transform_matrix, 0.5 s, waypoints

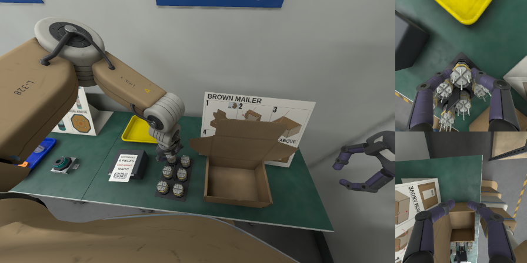R 293 -332 247, 0 0 -100, -100 0 0, 24, tips 0 -21 146, 0 20 147. L 331 186 72, 15 16 -98, 74 -68 0, 31, tips 0 25 145, 0 -23 146. Base. Head 12 52. Camera 93 13 589, 60 13 -79, 21 -98 0
right matrix: -0.004 -1.000 0.003 0.293 -1.000 0.004 0.003 -0.332 -0.003 -0.003 -1.000 0.247; gripper: 0.024; thumb: 0.000 -0.021 0.146; index: 0.000 0.020 0.147
left matrix: 0.662 0.735 0.149 0.331 0.718 -0.678 0.159 0.186 0.217 0.002 -0.976 0.072; gripper: 0.031; thumb: 0.000 0.025 0.145; index: 0.000 -0.023 0.146
base: 0.000 0.000 0.000
head: 0.209 0.908

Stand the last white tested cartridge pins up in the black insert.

right matrix: -0.004 -1.000 0.004 0.293 -1.000 0.004 0.001 -0.332 -0.001 -0.004 -1.000 0.247; gripper: 0.025
left matrix: 0.662 0.735 0.146 0.331 0.718 -0.678 0.156 0.186 0.213 0.001 -0.977 0.068; gripper: 0.016; thumb: 0.000 0.007 0.140; index: 0.000 0.002 0.136
head: 0.208 0.906
